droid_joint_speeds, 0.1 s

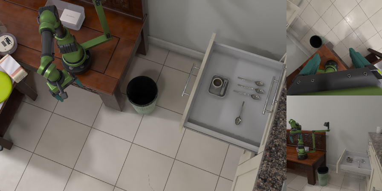R joints 12 -2 -2 80 -33 120 112, 329 -53 844, 11 11 -99, 25 -97 -8, 94. Camera 933 117 2208, -31 8 -95, 40 91 -6

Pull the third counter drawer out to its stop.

[0.00, 0.00, 0.00, 0.00, 0.00, 0.00, 0.00, 0.00]
